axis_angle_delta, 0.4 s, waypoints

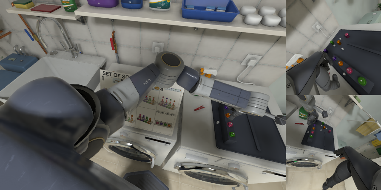R 344 -343 255, 0 0 -100, 100 0 0, 96, tips 15 -12 123, 21 106 124, 4 106 125, -13 107 122, -28 104 102. L 602 -100 136, -1 0 -100, -100 -3 1, 19, tips 17 -23 106, 17 -70 108, 6 -44 74, -10 -40 66, -21 -39 60. Base. Head 39 52. Camera 92 45 677, 48 39 -79, 63 -78 0

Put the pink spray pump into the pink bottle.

right position: 0.0 0.0 0.0; thumb: 0.0 0.0 0.0
left position: -0.3 -3.3 -3.7; rotation: -0.61 -0.78 -0.11 0.4; thumb: 0.0 0.0 0.0; index: 0.0 0.0 0.0; middle: 0.0 0.0 0.0; ring: 0.0 0.0 0.0; little: 0.0 0.0 0.0
base: 0.0 0.0 0.0
